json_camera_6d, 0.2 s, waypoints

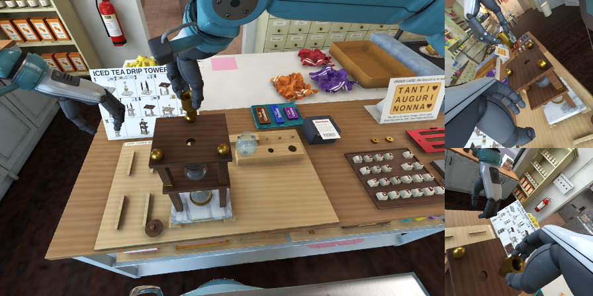R -62 -97 377, 1 63 77, -58 -63 52, 26, tips 14 27 124, 24 68 125, 7 68 125. L -271 -50 452, 0 63 78, -94 27 -22, 36, tips 16 -21 124, 24 -72 125, 6 -72 125. Base. Camera 1442, 0 -63 -78
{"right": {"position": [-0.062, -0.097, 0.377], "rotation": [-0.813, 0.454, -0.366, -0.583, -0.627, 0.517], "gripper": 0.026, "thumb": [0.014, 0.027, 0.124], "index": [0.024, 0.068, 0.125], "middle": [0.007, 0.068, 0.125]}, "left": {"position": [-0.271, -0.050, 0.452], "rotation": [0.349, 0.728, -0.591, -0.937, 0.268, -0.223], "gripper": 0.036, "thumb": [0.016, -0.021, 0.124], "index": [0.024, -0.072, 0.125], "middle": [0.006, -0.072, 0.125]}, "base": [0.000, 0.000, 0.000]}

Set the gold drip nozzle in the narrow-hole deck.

{"right": {"position": [-0.071, -0.076, 0.393], "rotation": [-0.812, 0.453, -0.368, -0.584, -0.628, 0.515], "gripper": 0.012, "thumb": [0.015, 0.042, 0.119], "index": [0.023, 0.060, 0.123], "middle": [0.006, 0.061, 0.122]}, "left": {"position": [-0.271, -0.050, 0.452], "rotation": [0.349, 0.728, -0.590, -0.937, 0.269, -0.222], "gripper": 0.036, "thumb": [0.016, -0.021, 0.124], "index": [0.024, -0.072, 0.125], "middle": [0.006, -0.072, 0.125]}, "base": [0.000, 0.000, 0.000]}
